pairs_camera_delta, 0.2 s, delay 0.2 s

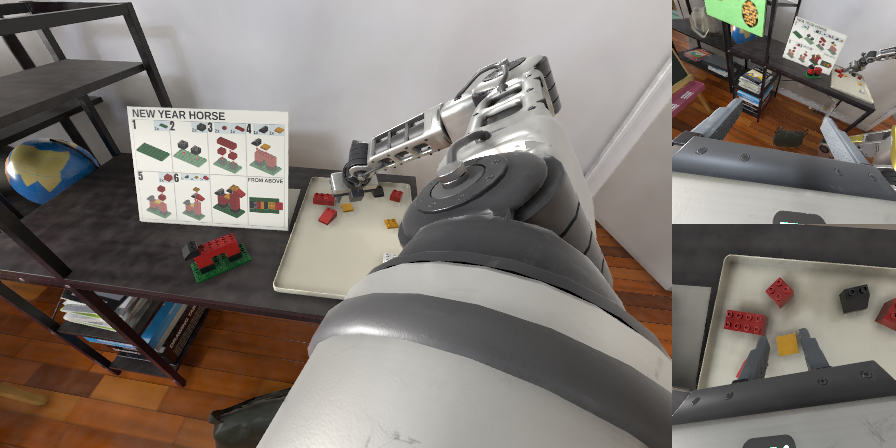R 32 -78 790, -12 27 95, 97 -16 17, 43. L -436 388 -55, -9 -39 92, 99 -10 6, 110. Base. Head -62 43. Camera 523, 0 -74 -68

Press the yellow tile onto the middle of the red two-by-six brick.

R: position x=+0 y=+18 z=+14 rotation rx=+0.0 ry=+0.4 rz=+0.3 | L: position x=+0 y=+0 z=+0 | base forward=+0 left=+0 turn_left=+0.0
